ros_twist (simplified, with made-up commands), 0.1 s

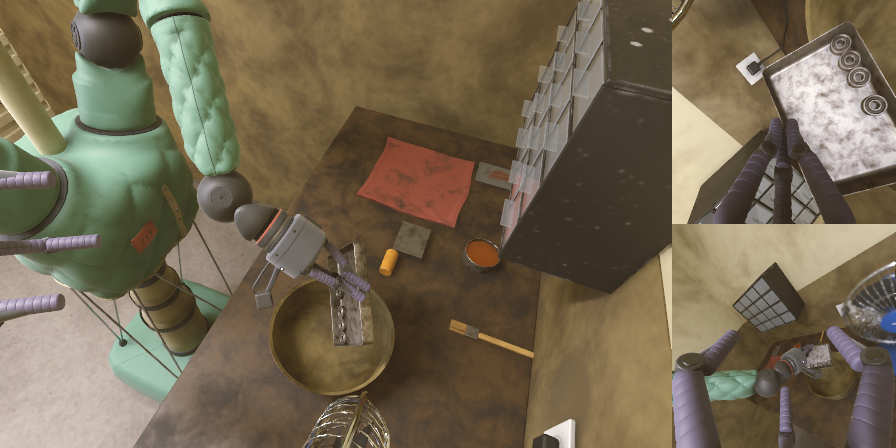R 438 -252 478, 83 55 -7, 54 -84 -12, 102. L 656 -64 231, 87 -1 -48, -48 13 -87, 7. Camera 727 -358 767, -22 58 -78, 92 38 2

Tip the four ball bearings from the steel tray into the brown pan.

right_twist: {linear: {x: 0.000, y: -0.004, z: -0.001}, angular: {x: 0.00, y: 0.00, z: 0.00}}
right_gripper: {position: 0.102}
left_twist: {linear: {x: -0.059, y: -0.073, z: -0.052}, angular: {x: 0.59, y: -0.38, z: 0.02}}
left_gripper: {position: 0.000}
